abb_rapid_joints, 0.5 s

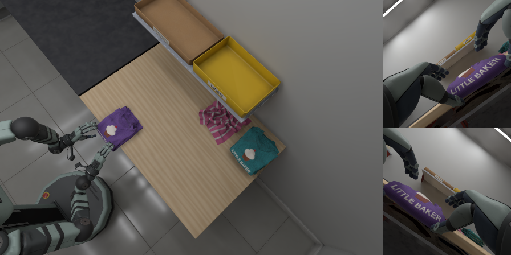R joints 36 25 72 84 -84 17 -131, 506 -61 844, 85 28 -45, 48 -3 88, 64, tips 13 2 106, 17 78 106, 3 80 105, -11 82 102. L joints 82 -23 -11 94 -30 113 -14, 506 57 843, 84 -29 -45, -47 1 -88, 67, tips 13 -1 106, 18 -80 106, 3 -81 105, -11 -82 102. Torso joints 756. Base. Camera 594 -504 1963, 26 20 -95, 73 -68 6
T_ROB_R: MoveAbsJ [36.3,24.9,71.5,84.3,-83.8,17.3,-131.5], vmax, fine, tool0;
T_ROB_R: g_MoveTo 63.9;
T_ROB_R: Set_thumb [12.6,2.4,105.6];
T_ROB_R: Set_index [17.5,78.2,106.0];
T_ROB_R: Set_middle [3.4,79.5,105.1];
T_ROB_R: Set_ring [-10.6,82.1,102.3];
T_ROB_L: MoveAbsJ [82.2,-22.6,-11.2,94.4,-29.7,113.0,-13.6], vmax, fine, tool0;
T_ROB_L: g_MoveTo 67.2;
T_ROB_L: Set_thumb [12.5,-0.5,105.6];
T_ROB_L: Set_index [17.6,-80.1,105.9];
T_ROB_L: Set_middle [3.4,-80.5,105.4];
T_ROB_L: Set_ring [-10.7,-82.1,102.3];
Set_torso [756.2];
Set_base [0.0,0.0,0.0];

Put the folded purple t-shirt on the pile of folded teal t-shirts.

T_ROB_R: MoveAbsJ [31.7,22.3,80.6,75.6,-76.5,12.2,-127.2], vmax, fine, tool0;
T_ROB_R: g_MoveTo 76.3;
T_ROB_R: Set_thumb [12.7,-4.2,104.0];
T_ROB_R: Set_index [17.5,83.5,105.4];
T_ROB_R: Set_middle [3.4,83.2,105.1];
T_ROB_R: Set_ring [-10.7,84.0,102.3];
T_ROB_L: MoveAbsJ [79.0,-18.9,-8.7,86.2,-24.1,107.4,-11.6], vmax, fine, tool0;
T_ROB_L: g_MoveTo 75.7;
T_ROB_L: Set_thumb [12.5,4.4,104.5];
T_ROB_L: Set_index [17.5,-83.2,105.1];
T_ROB_L: Set_middle [3.4,-83.8,105.4];
T_ROB_L: Set_ring [-10.7,-84.4,102.3];
Set_torso [755.4];
Set_base [0.2,0.0,0.0];
